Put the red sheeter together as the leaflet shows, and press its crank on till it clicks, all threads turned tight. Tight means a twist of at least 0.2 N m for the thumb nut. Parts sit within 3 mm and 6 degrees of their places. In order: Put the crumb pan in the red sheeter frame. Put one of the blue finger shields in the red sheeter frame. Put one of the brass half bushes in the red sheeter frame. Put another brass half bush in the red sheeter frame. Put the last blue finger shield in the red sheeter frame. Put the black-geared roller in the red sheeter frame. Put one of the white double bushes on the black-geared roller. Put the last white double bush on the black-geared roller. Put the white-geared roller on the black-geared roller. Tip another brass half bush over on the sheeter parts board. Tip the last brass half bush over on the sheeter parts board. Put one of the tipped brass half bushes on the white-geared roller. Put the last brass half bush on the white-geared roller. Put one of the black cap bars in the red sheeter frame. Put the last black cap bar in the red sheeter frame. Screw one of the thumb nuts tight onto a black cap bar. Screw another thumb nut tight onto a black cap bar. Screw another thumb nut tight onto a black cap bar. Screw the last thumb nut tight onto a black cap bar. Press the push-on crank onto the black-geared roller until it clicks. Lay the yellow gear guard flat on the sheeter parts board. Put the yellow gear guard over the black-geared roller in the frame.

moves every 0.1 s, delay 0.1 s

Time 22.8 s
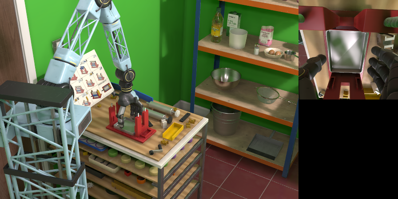C530 R467813733505600497557500582105t500433676i530563678m500562678r470563678e434634716

R510475547501502500500t500506499i500489500m500488500r500488500
R511477556501502500500t500507499i500489500m500488500r500488500e479502511
R511481559502502500500t500509500i500488500m500488500r500489500e484507515
R512484560502503500500t500509500i500488500m500489500r500489500
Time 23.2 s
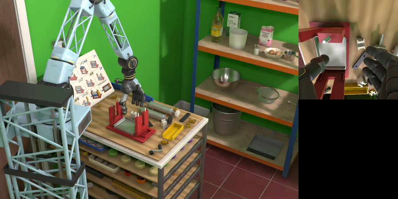C530 R471802751505600498559499581085t500440676i530550678m500548678r470549678e426631717

R512489560502503500500t500510500i500488500m500488500r500488500
R513494561502502500500t500511500i500488500m500488500r500488500
R512502561502502500500t500511500i500488500m500488500r500488500
R511509560503502500500t500512500i500488500m500489500r500489500
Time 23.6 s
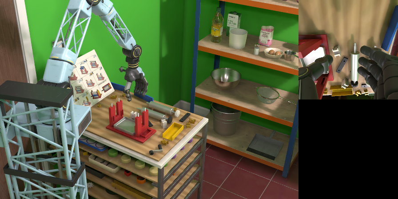C530 R475798775504600500562497578060t500451676i530536678m500534678r470535678e422637725

R511518558503503500500t500512500i500489500m500495500r500490500
R512523556503503500500t500512500i500495500m500495500r500495500
R512527553t500512500i500496500m500496500r500496500
R510527550503502499500t500512500
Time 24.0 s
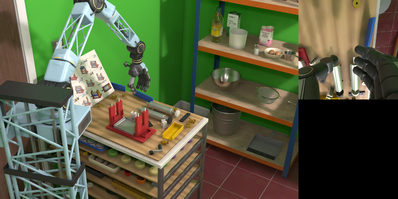C530 R479803799504600502565496576038t500464676i530523678m500525678r470523678e424651737

R508523541t500503499i500497499r500497499
R506518531t500510497i500493498m500493498r500493498
R504510517502501500500t500502500i500500499m500500501r500500501
Rt500502500i500500501m500499500r500501500
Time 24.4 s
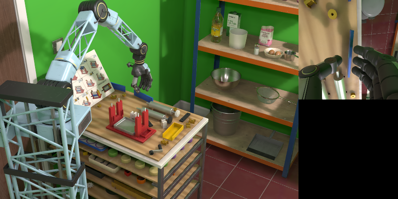C530 R482812816504600503567495574024t500473675i530520677m500520678r470520677e427666746

Rt500507498i500498499m500497499r500498499
Rt500501501i500502501m500502500r500502500
Rr500502501
R500506500
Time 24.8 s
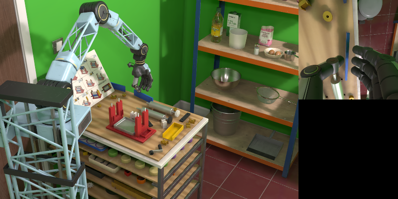C530 R483813818504600505567494574016t500479674i530518677m500518677r470519677e427667746

R500514499
R500521498
R500521499
R500514500500500500500
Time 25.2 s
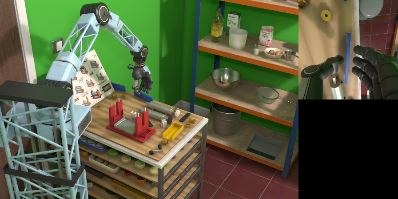C530 R483818818504600505567494574022t500476676i530521678m500521678r470521678e428670748

hold
hold
hold
hold
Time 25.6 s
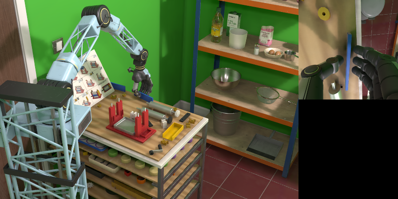C530 R483822818504600505567494574022t500476676i530521678m500521678r470521678e429672749

R500500500t500502500i500498500m500499500r500498500
Rt500505500i500495500m500496500r500495500
R499500499t500505500i500495500r500495500
Rt500505500i500495500m500496500r500495500
Rt500505500i500495500m500496500r500495500
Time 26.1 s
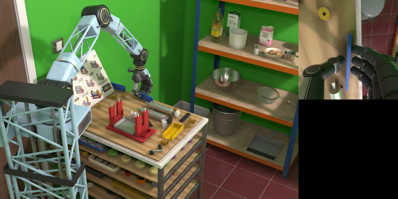C530 R483822818504600505567494574014t500480676i530517678m500518678r470517678e429672749

Rt500505500i500495500m500496500r500495500
Rt500505500i500495500m500496500r500495500
Rt500502500i500494500m500496500r500494500
Rt500500499i500499499m500496500r500500499
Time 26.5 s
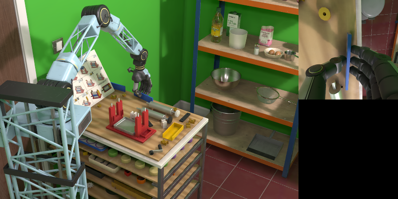C530 R483822818504600505567494574006t500484676i530513679m500514678r470513679e429672749

Rt500500499i500500499m500495500r500500499
Rm500495500
Rt500506498i500496499m500499499r500496499
Rt500510496i500493498m500497498r500493498
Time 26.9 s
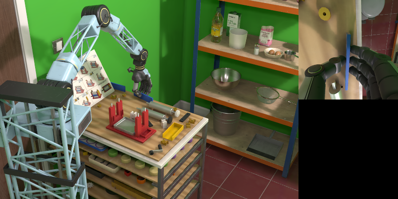C530 R483822818504600505567494574005t500483676i530512678m500511679r470513678e429672749

Rt500514495i500492498m500496497r500492498
Rm500495498
Rt500512495m500495498
hold
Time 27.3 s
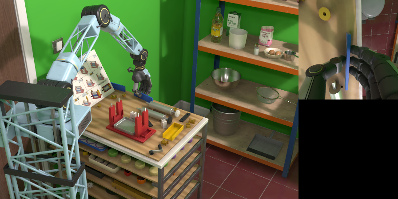C530 R483822818504600505567494574003t500485676i530511678m500511678r470511678e429672749

Ri500493497
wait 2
R501493499
R501483498
R502469495e494479491
R503459490500498501500e494471486
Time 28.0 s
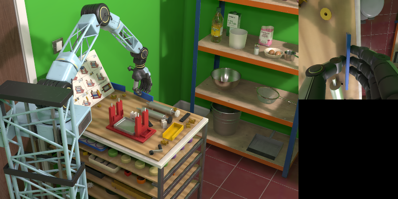C530 R483818817504600505567494574003t500485676i530510678m500511678r470511678e429670748

R505449484500497501500e495462479
R508442477499496500500e497457473
R509439474499496500500e496455469
R509439472499496500500e496456467
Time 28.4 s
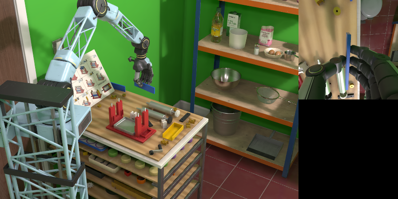C530 R485797810504600505564494577003t500485676i530510678m500511678r470511678e427656740

R506447466499495500500e496458466
R502458458499493501500e496460464
R496474448499491501500
R493486440500489501500
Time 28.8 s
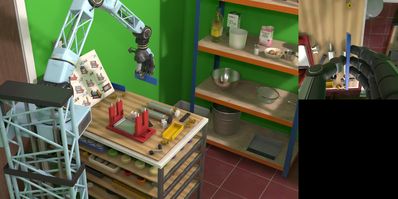C530 R487777795503600505557494582003t500485676i530510678m500511678r470511678e425638726

R490495434499488500500
R488499432499488500500
R484503434499488500500
R481507437499489501500
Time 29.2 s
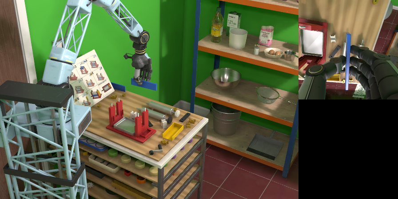C530 R483776769503600506543493590003t500485676i530510678m500511678r470511678e425625709

R477514443499489501500t500511496r500492497
R474520449499490501500
R474521461500492500500
R478518472500495500500
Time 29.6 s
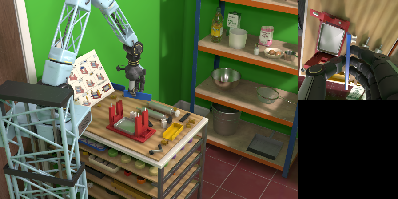C530 R474782747501600506530494595003t500484676i530510678m500511678r470511678e426618697

R487510485
R495504495499499501500
R500500500
hold
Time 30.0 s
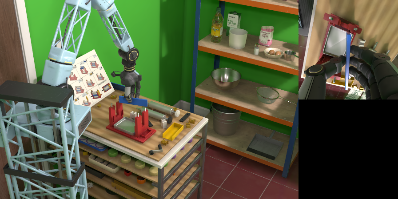C530 R470785741501600506526494596003t500484676i530510678m500511678r470511678e427617695

hold
R499502500501500499500
R498505500502501497500
R498508500
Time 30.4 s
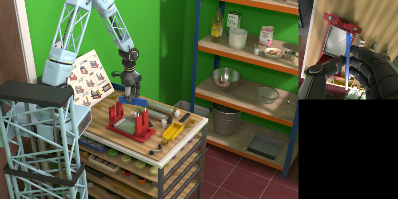C530 R469786741502600507526493596003t500484676i530510678m500511678r470511678e427617695

R498510500
R497512497500505500500
R495512494500510500500
R496512496500514500500
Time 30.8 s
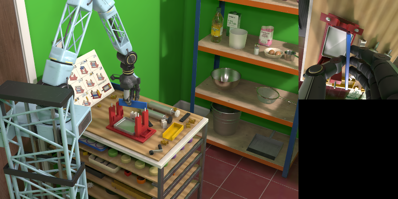C530 R469790741503600507531492595003t500484676i530510678m500511678r470511678e428618697

R500512501500516500500
R504513505500517500500
R505512507499516500500
R504510507494510503500
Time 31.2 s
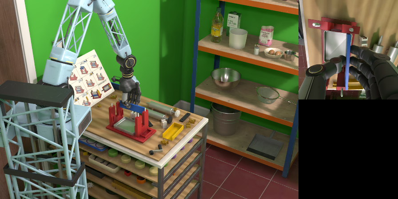C530 R469795741505600507551492586003t500484676i530510678m500511678r470511678e428621702

R504508506489504507500
R505507506486501509500e496523533
R505507505486500510500e499525533
R503506505486500509500e502526530
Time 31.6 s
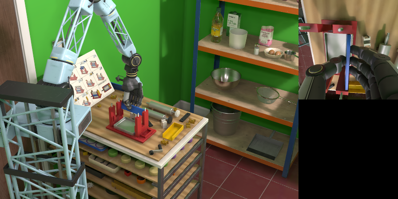C530 R470799743496600491557510582003t500484676i530510678m500511678r470511678e426628714

R503506505488500508500e506524525
R502504503492500505500
hold
hold
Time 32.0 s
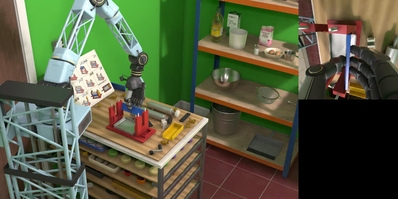C530 R471801744486596477555526579003t500484676i530510678m500511678r470511678e427637724

hold
hold
R501500501501500501500
R501499501502501502500t500511496i500493497r500492496
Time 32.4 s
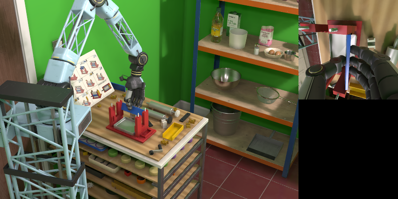C530 R471801744487596477555526580003t500484676i530510678m500511678r470511678e427637724

R501499500501501502500
hold
hold
hold
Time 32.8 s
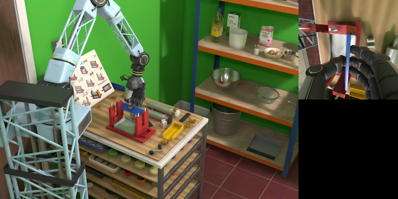C530 R471801745484596479555527579003t500484676i530510678m500511678r470511678e429637723

hold
R500501500500500502500
R500503500500499503500
R501504499
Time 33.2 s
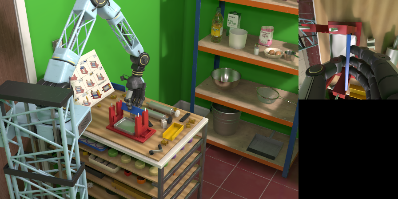C530 R471801744483596478554527579003t500484676i530511678m500511678r470511678e430638723

R501504500
R501503502
R502502504501500500500
R502501502503500498500
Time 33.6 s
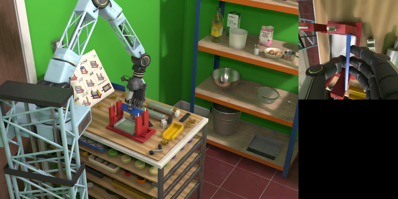C530 R471802745482596478553528580003t500484676i530511678m500511678r470510678e432639724

R500500499505500496500
R497500496509500493500
R495501494513500491500
R494501492516500490500
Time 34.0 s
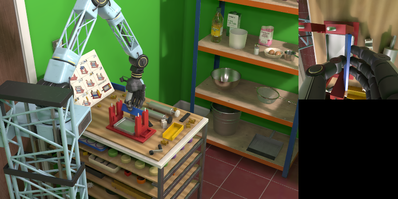C530 R471803745488598487555517582003t500484676i530511678m500511678r470510678e431636721

R494502491516500490500
R496503493512501492500
R497503496507501495500
R499501499503500498500
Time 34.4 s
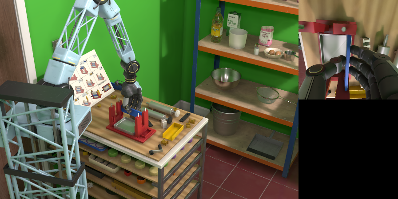C530 R469804742500600506556495583003t500484676i530511678m500511678r470510678e434628710

R499501499
hold
hold
hold
R500505500
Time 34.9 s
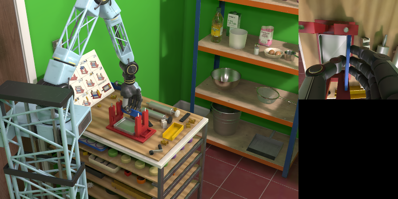C530 R469804742501600507556493583003t500484676i530511678m500511678r470510678e435628708

R500510500
R500513501t500511496i500492497
R500512501500500499500
R500508500
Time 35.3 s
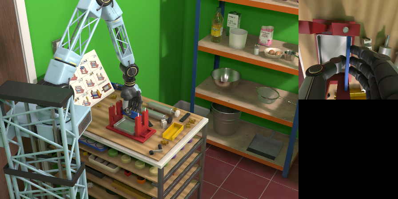C530 R469808742501600507556494583003t500484676i530511678m500511678r470510678e438630709

hold
hold
hold
hold
Rt500506498i500496498m500498499r500497499
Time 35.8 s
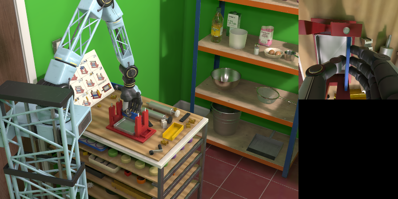C530 R469809742502600507556493583003t500484676i530511678m500511678r470510677e439631710

Rt500500501i500499500m500499500r500499500
Rt500499500i500501500m500501500r500501500
Rm500501500
Rt500499499i500501500m500501500r500501500
Ri500501500m500502500r500501500
Rt500495500i500506500m500505500r500506500
Rt500494500i500507500m500506500r500507500
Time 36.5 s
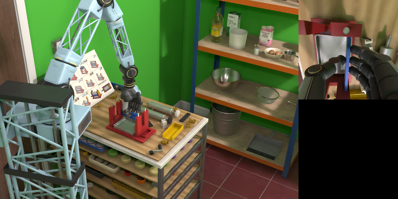C530 R469809742502600507556493583007t500482676i530512679m500513678r470512678e439631710

Rt500496499m500505500
Rt500499499
Rm500502500
Rt500501500
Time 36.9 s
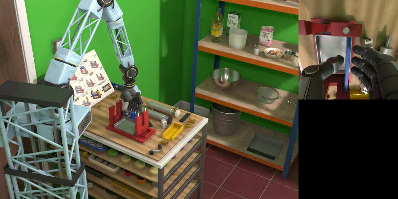C530 R469809742502600507556493583018t500478676i530519679m500519678r470519678e439631710

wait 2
R500485500
R500471500
R499461500
R499465499
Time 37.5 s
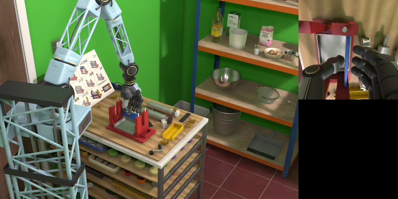C530 R469804742502600507556493583018t500478676i530519679m500519678r470519678e435628708

R500478501
hold
R501499500
hold
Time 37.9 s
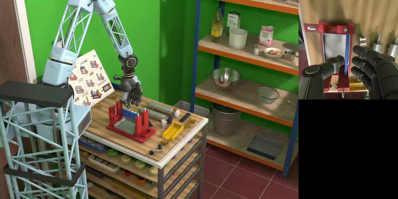C530 R469794742502600507556493583018t500478676i530519679m500519678r470519678e428622703

hold
hold
Rt500499500i500501500r500501501
Rt500490504i500516504m500510503r500515504
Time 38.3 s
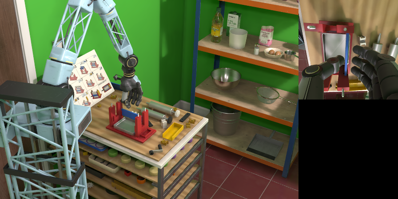C530 R469794742502600507556493583018t500478676i530519679m500519678r470519678e428622703

Rt500470508i500551504m500533507r500548506
Rt500444504i500582492m500553504r500579494
Rt500442498i500582478m500554498r500585477
Rt500453492i500549481m500541493r500558475
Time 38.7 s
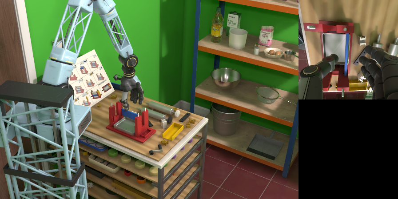C530 R469794742502600507556493583073t500453683i530566684m500549685r470563685e428622703

Rt500475493m500523494r500529482
Rt500488496i500514489r500513490
Rt500495498
R500498500t500499499m500499500
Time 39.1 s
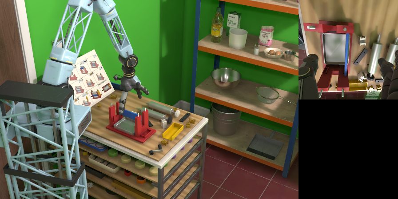C530 R469794742502600507556493583152t500410677i530616664m500589678r470622659e428622703

R500487500t500504500m500495500
R500472500t500508500m500492500
R499455500t500510499m500490499
R499444500t500510499m500490499
